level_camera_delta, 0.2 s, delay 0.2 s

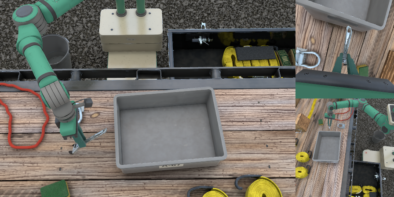R -260 1154 429, 14 97 -20, 13 -22 -97, 17. Camera 1675, -1 88 47, 100 1 0

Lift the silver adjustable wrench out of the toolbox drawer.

R507528504507504530483
